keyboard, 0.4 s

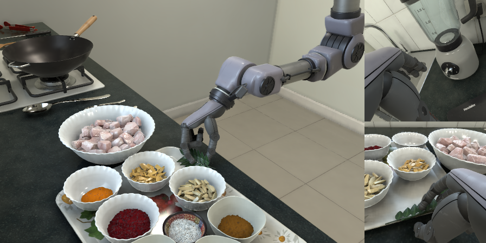R 49 486 670, 6 87 -48, -100 4 -5, 9, tips 15 30 123, 22 65 124, 5 43 68, -11 40 60, -27 38 55. L 302 254 48, -12 99 -7, 23 10 97, 96, tips 15 12 123, 26 -105 124, 5 -106 125, -16 -106 122, -40 -102 103. Camera 508, 1 50 87, 100 -2 0

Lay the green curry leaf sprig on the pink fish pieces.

R> r3 x9 thumb 1 9 -2 index 0 -9 -2 middle 0 0 -4 ring 0 2 -3 little 0 1 -3
